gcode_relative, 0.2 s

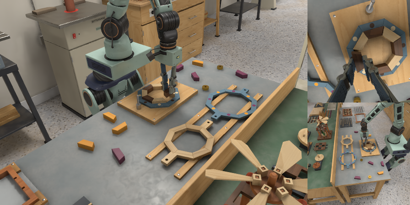R 384 -34 86, -1 0 -100, -100 -2 1, 23. Base. Camera 1014 -745 662, -59 58 -56, 73 69 -5

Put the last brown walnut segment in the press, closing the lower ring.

G91 G1 X-0.6 Y0.4 Z-7.1 A0.0 B0.0 C0.0 S11.9
